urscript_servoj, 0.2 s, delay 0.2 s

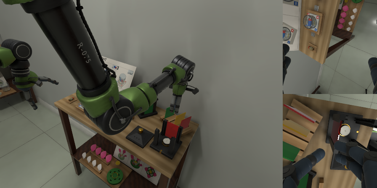R joints 16 12 90 13 -72 155, 565 -341 1003, -12 -3 -99, -98 -15 12, 15, tips 0 -17 146, 12 16 146, -12 16 147. L joints 3 -35 136 0 -111 1, 291 234 1028, 50 3 -86, -86 -6 -50, 126, tips 0 75 145, 12 -74 147, -12 -74 147. Torso joints 816. Camera -63 -474 1457, 76 39 -52, 48 -87 6
servoj([0.2725, 0.2091, 1.5732, 0.2268, -1.2486, 2.7027]) # right
rq_move(224) # right
set_thumb([0.000, -0.017, 0.146]) # right
set_index([0.012, 0.016, 0.146]) # right
set_middle([-0.012, 0.016, 0.147]) # right
servoj([0.0600, -0.6108, 2.3721, 0.0018, -1.9318, 0.0088]) # left
rq_move(0) # left
set_thumb([0.000, 0.075, 0.145]) # left
set_index([0.012, -0.074, 0.147]) # left
set_middle([-0.012, -0.074, 0.147]) # left
set_torso([0.816])

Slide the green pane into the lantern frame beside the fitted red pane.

servoj([0.2225, 0.3099, 1.4162, 0.3496, -1.2487, 2.3711]) # right
set_index([0.012, 0.015, 0.146]) # right
servoj([0.0606, -0.6119, 2.3729, 0.0017, -1.9313, 0.0082]) # left
